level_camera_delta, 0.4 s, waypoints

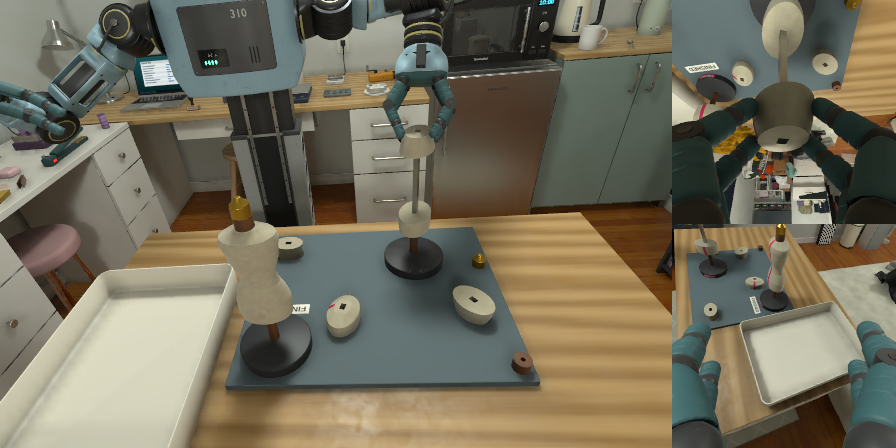R -502 165 555, 76 52 -39, -38 -13 -92, 112, tips 19 -66 131, 19 66 131, -19 66 131, -19 -66 131. L 115 242 603, -10 86 -50, 98 -1 -21, 39, tips 19 28 131, 19 -27 131, -19 -28 131, -19 24 131. Base. Camera 1322, -5 56 82, 100 9 0

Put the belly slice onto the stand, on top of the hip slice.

R500500500500500500500 L500511500500500501486t500490498i500513497m500514497r500490498 B500500500
